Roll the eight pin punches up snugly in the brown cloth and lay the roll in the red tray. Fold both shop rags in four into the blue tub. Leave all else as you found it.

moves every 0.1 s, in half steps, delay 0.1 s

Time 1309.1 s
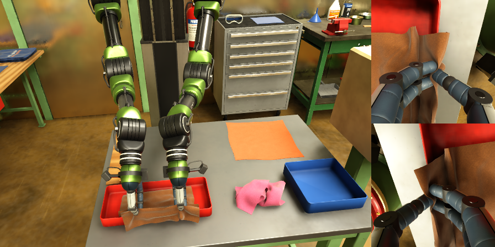C533 R459666383501598479498521598000t500493644i512504647m488505647e435601494 L492666386502598481508481402000t500507645i512496646m488496646e509611499

hold
hold
hold
hold
hold
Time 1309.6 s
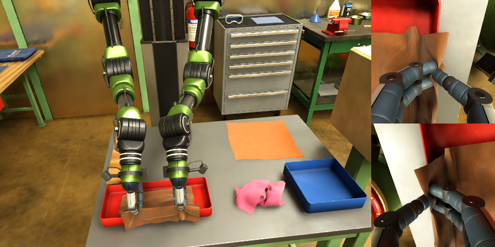C533 R459666383501598479498521598000t500493644i512504647m488505647e435601494 L492666386502598481508481402000t500507645i512496646m488496646e509611499

hold
hold
hold
hold
hold
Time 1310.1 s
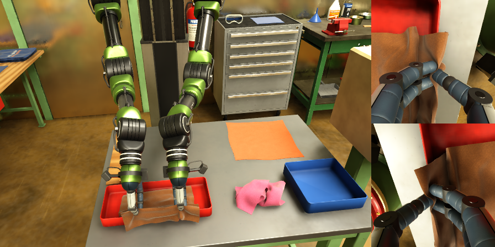C533 R459666383501598479498521598000t500493644i512504647m488505647e435601494 L492666386502598481508481402000t500507645i512496646m488496646e509611499

hold
hold
hold
hold
hold
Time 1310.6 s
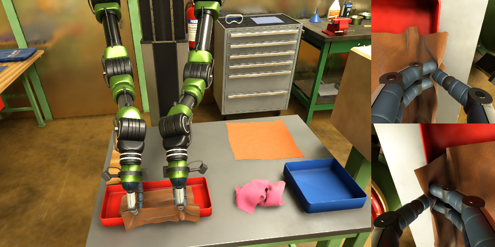C533 R459666383501598479498521598000t500493644i512504647m488505647e435601494 L492666386502598481508481402000t500507645i512496646m488496646e509611499

hold
hold
hold
hold
hold
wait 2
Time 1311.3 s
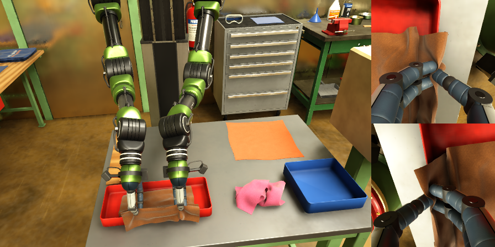C533 R459666383501598479498521598000t500493644i512504647m488505647e435601494 L492666386502598481508481402000t500507645i512496646m488496646e509611499

hold
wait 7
R498498504498500500500
R499498508 L499498506498500500500
R497498512496500500500 L499498508496500498500
R495498516496500500500 L497498510
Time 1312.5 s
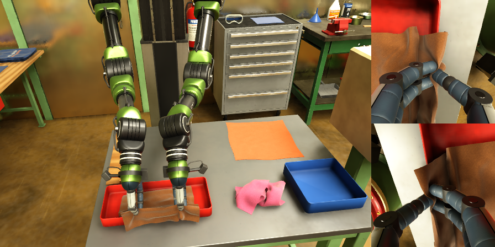C533 R459666383501598479498521598000t500493644i512504647m488505647e435602495 L492666386502598481508481402000t500507645i512496646m488496646e509611499

R496498518494500499500 L497498512496500498500t500479488
R496500518 L497498512496500500500
R496502518496500498500 L499502514494500501500
R496504518496500500500 L499504514
R498506518496500500500 L499504516496500498500
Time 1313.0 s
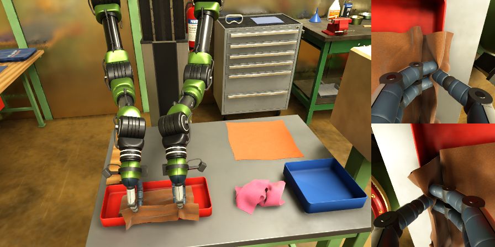C533 R459667386501597476498524597000t500493644i512504647m488505647e434607499 L492667388502597478508477403000t500507645i512496646m488496646e509613502

R498508520496500500500 L497506516496500498500
R496510522496500500500 L498508518496500498500
R496512522496500500500 L497508516496500500500
R496514522496500498500 L500510518496500500500
R498512520496500498500 L499510516496500500500
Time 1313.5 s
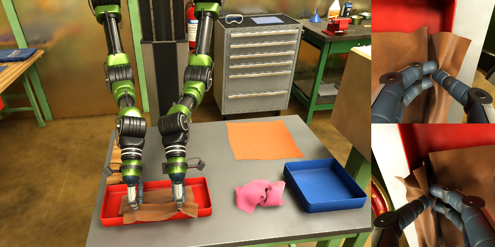C533 R458669389501596473498527596000t500493644i512504647m488505647e433612504 L491668391502597475507475403000t500507645i512496646m488496646e510617506

R498512518496500498500 L499510516496500498500
R497510516496500500500 L499508514496500498500
R499508514496500500500 L499506512496500498500
R499504510496500500500 L501502508494500501500
R499502506 L501502506496500500500
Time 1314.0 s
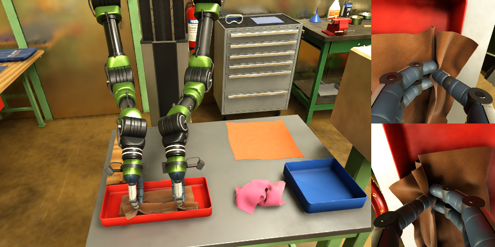C533 R458671392502596470498530596000t500493644i512504647m488505647e432616508 L491670393503596472507472404000t500507645i512496646m488496646e510620509

L500500504
hold
hold
hold
hold
hold
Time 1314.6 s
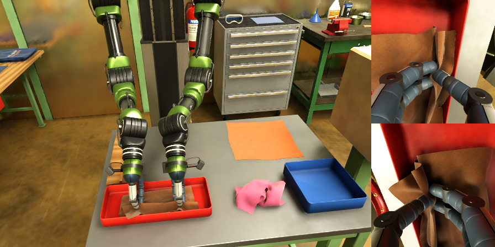C533 R458672392502595470498530595000t500493644i512504647m488505647e431617509 L491670393503596471507471405000t500507645i512496646m488496646e510621511

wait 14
R500498500496500498500 L500498502496500500500
R500496498 L500496500494500499500
R499496494494500499500 L502496498492500499500
R501494492494500499500 L501494494492500499500
R501496488492500499500 L501494494490500499500
R501496488 L501494492490500499500
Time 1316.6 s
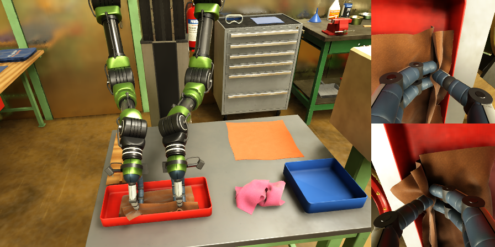C533 R458671391502594467498533594000t500493644i512504647m488505647e431617509 L491670393503595468507467406000t500507645i512496646m488496646e510621511

R501496490494500501500 L501496494490500499500
R501494492494500501500 L500496496490500499500
L500498500
hold
hold
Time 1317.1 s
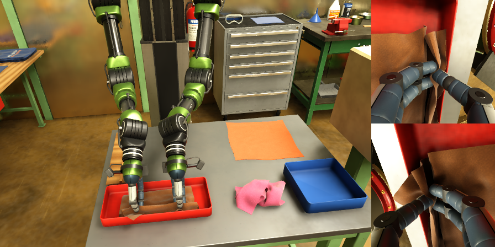C533 R458671389503593463498537593000t500493644i512504647m488505647e432617509 L491670391504592462507461408000t500507645i512496646m488496646e510622513

hold
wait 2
R500500502
R500500500 L500500502
hold
hold
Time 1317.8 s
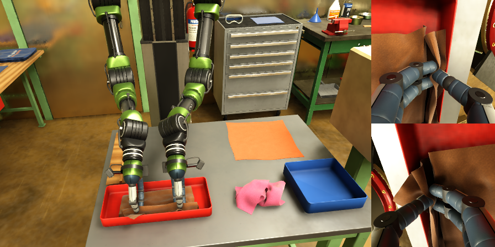C533 R458671389502593463498537593000t500493644i512504647m488505647e432617509 L491670391504592461507461408000t500507645i512496646m488496646e510622513

R498498502
hold
hold
hold
hold
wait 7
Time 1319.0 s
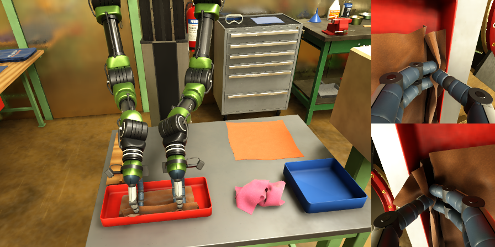C533 R458671389502593463498537593000t500493644i512504647m488505647e432616508 L491670391504592461507461408000t500507645i512496646m488496646e510622513

hold
hold
hold
hold
hold
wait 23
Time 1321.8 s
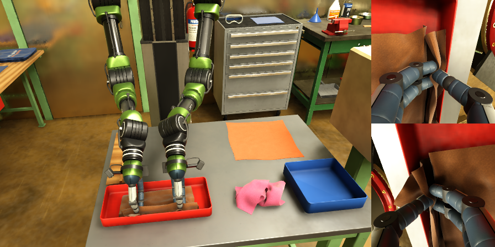C533 R458671389502593463498537593000t500493644i512504647m488505647e432616508 L491670391504592461507461408000t500507645i512496646m488496646e510622513

hold
hold
hold
hold
hold
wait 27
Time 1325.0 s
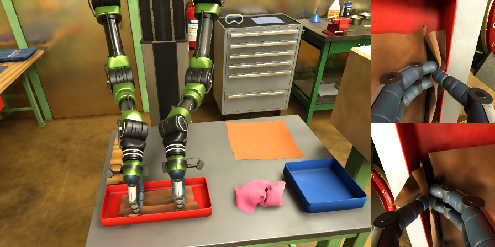C533 R458671389502593463498537593000t500493644i512504647m488505647e432616508 L491670391504592461507461408000t500507645i512496646m488496646e510622513

hold
hold
hold
hold
hold
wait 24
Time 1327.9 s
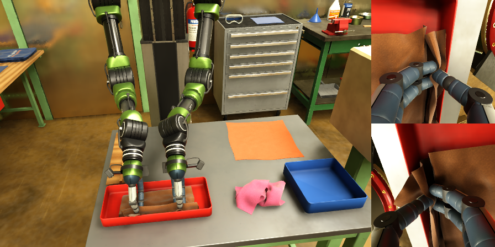C533 R458671389502593463498537593000t500493644i512504647m488505647e432616508 L491670391504592461507461408000t500507645i512496646m488496646e510622513

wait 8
R500496502496500498500 L502494502498500500500
R500492500494500499500 L502492502496500498500
R500488500492500499500 L502488500494500499500
R500482498492500499500 L500484500494500499500
R500478496492500499500 L500480498492500499500
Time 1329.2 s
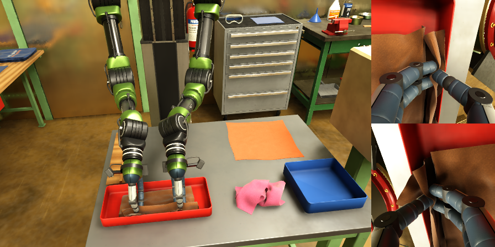C533 R458670388503592460498540592000t500493644i512504647m488505647e431617509 L492669391504591459506459409000t500507645i512496646m488496646e511622513

R499476494492500499500 L500478496
R499476494492500499500 L502480496492500499500
R499478494492500499500 L502480496
R500480496492500499500 L502482498492500499500
R500482498492500499500 L500482500492500499500
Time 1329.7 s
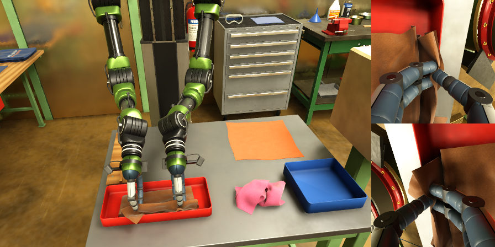C533 R459666387504589456498545589000t500493644i512504647m488505647e431618510 L492665389505589455506455411000t500507645i512496646m488496646e511623514

R500482498492500499500 L500484500492500499500
R500482498492500501500 L502484500492500499500
R500482498492500501500 L502486500
R500484498492500499500 L502486500494500501500
R498484500492502499500 L502486500492500501500
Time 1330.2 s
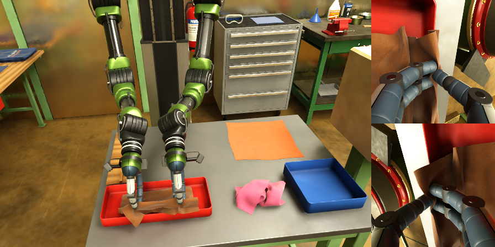C533 R459663386504587451498549587000t500493644i512504647m488505647e431619511 L492663389506587451506451413000t500507645i512496646m488496646e511624515

R498484500490502499500 L502486500492500499500
R498484500490500499500 L502486500492500499500
R498486500490500499500 L502486500494500499500
R498488500492500499500 L502488500494500499500
R498490500492500499500 L502490500492500499500
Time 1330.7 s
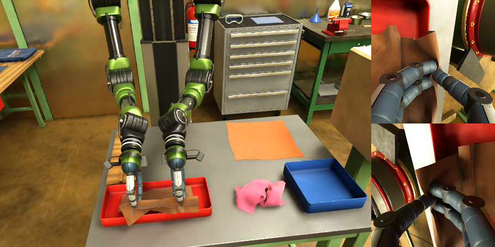C533 R459660385505584446499554584000t500493644i512504647m488505647e430620513 L492660388506585447505447416000t500507645i512496646m488496646e511625517

R498492500492500499500 L500492502492500499500
R498494500492500499500
L500496504496498500500
hold
L502498502498500500500
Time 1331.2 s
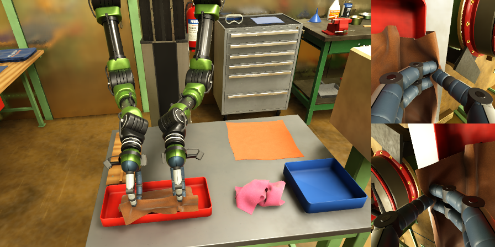C533 R459660385506581442500558581000t500493644i512504647m488505647e430621514 L492659388506582444505443418000t500507645i512496646m488496646e511625518

R498496502
hold
hold
hold
hold
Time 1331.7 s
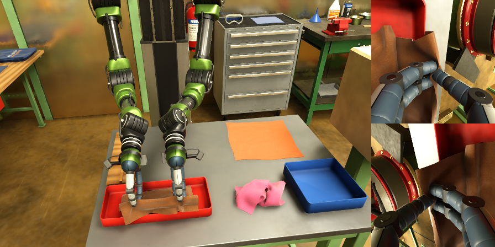C533 R459660385506581442500558581000t500493644i512504647m488505647e430621515 L492659388506582443505443418000t500507645i512496646m488496646e511625518

hold
hold
R500496498502500500500 L502498500502500500500
R500496496504500502500 L502498496
R499498490506500501500 L503500492504498500500
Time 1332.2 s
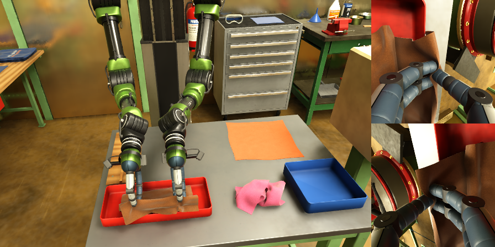C533 R459660385506581442500558582000t500493644i512504647m488505647e430621515 L492659388506582444505443418000t500507645i512496646m488496646e511625518

R499498488506500501500 L503502490506498499500
R499500488508500501500 L503502490506500501500
R499500490 L501502492506500501500
R499502494508500501500 L502504496506500501500
R500506500 L502506500506500501500
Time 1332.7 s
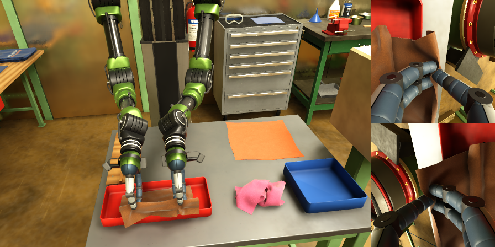C533 R459660382505584446499554584000t500493644i512504647m488505647e431618511 L492660385506584447506446416000t500507645i512496646m488496646e511623515

R498508502508500501500 L502508502506500501500
R498510504508500501500 L500510502506500499500
R498512502508500501500 L500512504506500499500
R498514504508502501500 L500514504506500499500
R496516504508502501500 L500514504506500501500
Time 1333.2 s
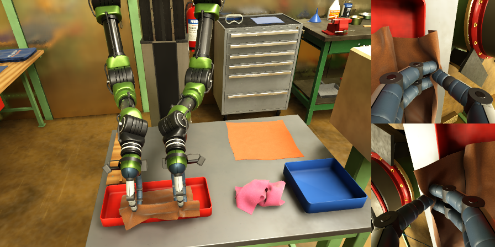C533 R459662382504587450498550587000t500493644i512504647m488505647e432616508 L492662385506587450506450414000t500507645i512496646m488496646e510622513

R499514506508500499500 L500514504506500501500
R497516508508500499500 L501512506506500501500
R497514512508500501500 L499512510508500501500
R497514516508500501500 L499512512
R498514518508500501500 L499512514506500501500
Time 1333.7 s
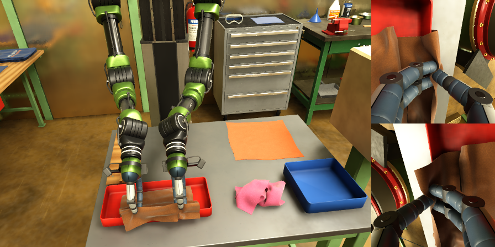C533 R459665383504589455499545589000t500493644i512504647m488505647e432615507 L492665386505589454506454411000t500507645i512496646m488496646e510621512

R498512518508500501500 L499510514506500499500
R497508516506500501500 L499506512506500499500
R497504510
hold
R498502504502500500500 L500500504502500502500
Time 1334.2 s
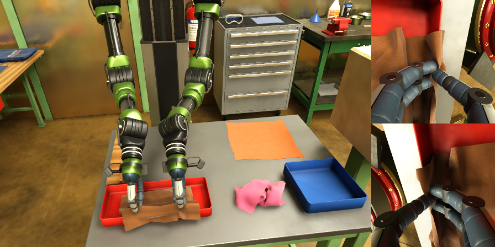C533 R459667386503591459498541591000t500493644i512504647m488505647e432616508 L492667388505590457506457410000t500507645i512496646m488496646e510621512

R498500504
hold
hold
hold
hold
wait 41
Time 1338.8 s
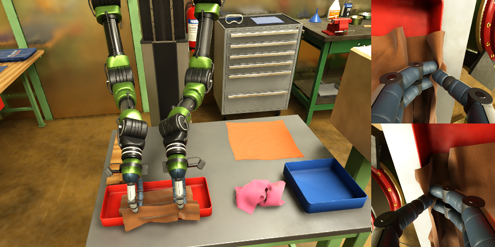C533 R459668386503591459498541591000t500493644i512504647m488505647e432616507 L492667388504591458507458410000t500507645i512496646m488496646e510621512

hold
hold
hold
hold
hold
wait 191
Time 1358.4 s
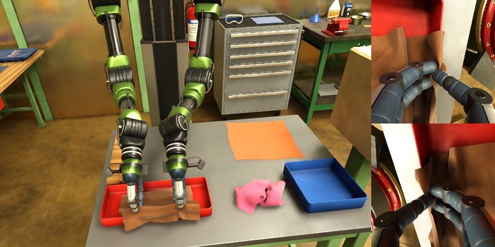C533 R459668386503591459498541591000t500493644i512504647m488505647e432616507 L492667388504591458507458410000t500507645i512496646m488496646e510621512

R498500504502500500500 L500498504502500500500
R499500506504500502500 L499498506504500500500
R497502508506500501500 L499500510506500499500
R497502510506500501500 L499500512506500499500
R497504512506500501500 L499500512506500501500
R497504512506500501500 L499502512506500501500
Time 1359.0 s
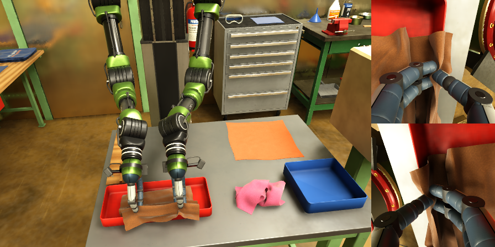C533 R458668387503592462498538592000t500493644i512504647m488505647e432615507 L492667389505592461507460408000t500507645i512496646m488496646e510621511

R497504512506500501500 L499504510506500501500
R499506510506500499500 L501504508506500499500
R499506508506500499500 L501506506506500499500
R499506506508500501500 L501506506506500501500
R498506504 L500504504506500501500
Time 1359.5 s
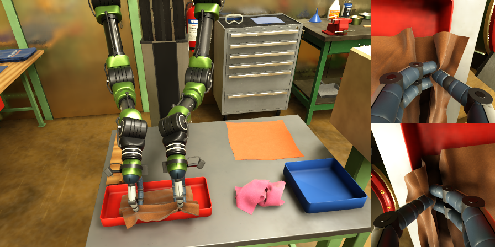C533 R458669388503594466498534594000t500493644i512504647m488505647e432615507 L492669390504593464507464407000t500507645i512496646m488496646e510621511

R498504504506500501500 L500502504506500501500
hold
hold
L500500504
hold
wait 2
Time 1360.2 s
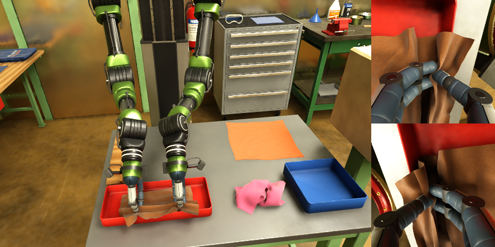C533 R458670388502595469498531595000t500493644i512504647m488505647e432614506 L492669391504594467507467406000t500507645i512496646m488496646e510620510

hold
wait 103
R499498508
R497498512t500516491i500485491m500486492
Rt500504497i500498496m500498497
R499498510t500498501i500504499m500503500
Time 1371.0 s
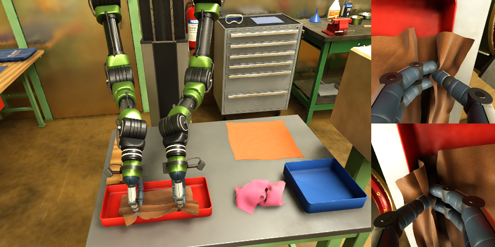C533 R458670389502595469498531595000t500493644i512504647m488505647e432614506 L492669391504594467507467406000t500507645i512496646m488496646e510620510

R499496508t500488502i500513500m500512501
R499492508t500491502i500509500m500508500
R501488506t500490501i500510500m500510500
R501486506t500497500i500504500m500504500
R500482504t500496500i500504500m500504500
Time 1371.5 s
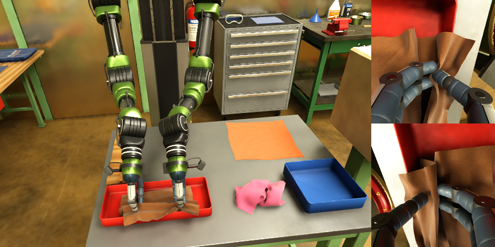C533 R458669390502595469498531595014t500483646i512515646m488515646e432616507 L492669391504594467507467406000t500507645i512496646m488496646e510620510

R500480502t500497500i500503500m500503500
R500478500
R500478500502500500500t500497500i500503500m500503500
R500482498
R500484496504502500500t500497500i500503500m500503500
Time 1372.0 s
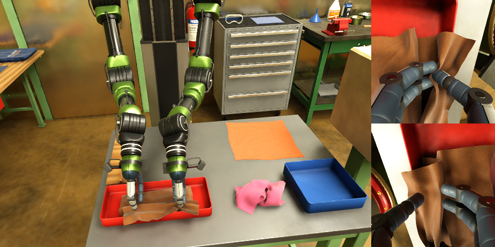C533 R458666390502595469498531595024t500479646i512520646m488520647e432616507 L492669391504594467507467406000t500507645i512496646m488496646e510620510

R501488490506502501500
R501490484506502501500t500497500i500503500m500503500
R502492480506500501500
R502490476506500501500t500497500i500503500m500503500
R502490474506500499500
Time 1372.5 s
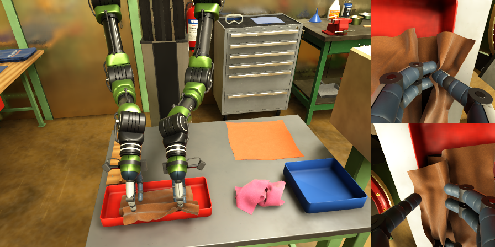C533 R458664387501596472498528596032t500475646i512524646m488524647e433612503 L492669391504594467507467406000t500507645i512496646m488496646e510620510

R502492474506502499500t500497500i500503500m500503500
R502492476506502499500
R502492478506502501500t500497500i500503500m500503500
R501492484506502501500i500503500m500503500
R499494490506500501500i500502500m500502500
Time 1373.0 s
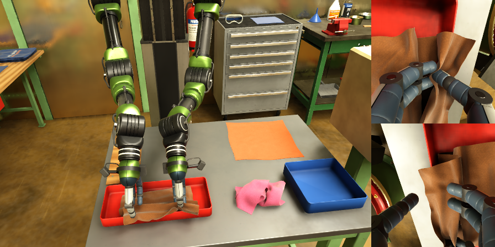C533 R459663382501597477499523597039t500471646i512527647m488527647e434603495 L492669391504594467507467406000t500507645i512496646m488496646e510620510

hold
R498496500502500500500
hold
hold
R500498504
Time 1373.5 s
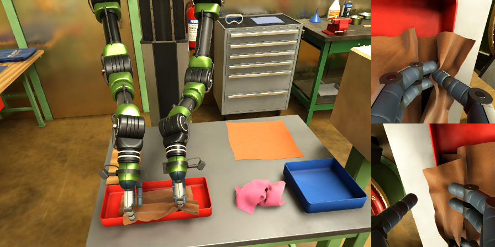C533 R459662380500598480499520598042t500470646i512529647m488529647e435598492 L492669391504594467507467406000t500507645i512496646m488496646e510620510

hold
hold
hold
hold
hold
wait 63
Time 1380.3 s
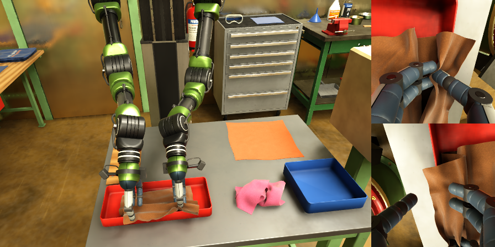C533 R459662380500598480499520598042t500470646i512529647m488529647e435598492 L492669391504594467507467406000t500507645i512496646m488496646e510620510

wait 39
R498500502498500500500t500501500i500499500m500499500
R498502502496500500500i500499500
R498508502494500501500t500506498i500496499m500496499
R500510500494500501500t500503500i500497500m500497500
R500512500494500501500t500507498i500495499m500495499
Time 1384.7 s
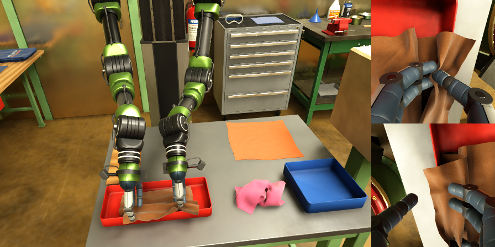C533 R459663380500598478499522598039t500471645i512528646m488528647e435598492 L492669391503594467507467406000t500507645i512496646m488496646e510620510

R500514500494500499500t500500501i500499500m500499500
R498514502
R498514504496500500500t500499501
R498514504t500499500i500500501
R499516506t500501499i500501500
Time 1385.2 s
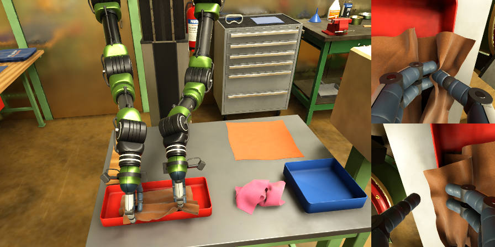C533 R459666379500597475499525597034t500474646i512525646m488525646e435599492 L492669391504594467507467406000t500507645i512496646m488496646e510620510

R499514506i500499501
R499514506t500501500i500499500
R499514506t500503500i500497500m500498500
R499512506t500500501i500499500m500499501
R499510506m500499500
